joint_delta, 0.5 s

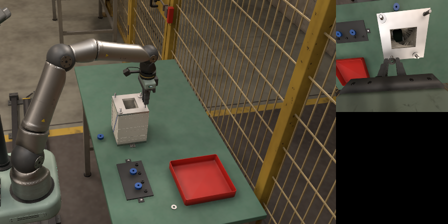R joints -45 26 -31 84 14 74 13, 536 213 226, 0 0 -100, 0 100 0, 20. Torso joints 485. Base. Camera 104 -1162 1281, 29 74 -61, 95 -30 10

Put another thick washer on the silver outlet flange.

R502505502510502486497480 B500500500
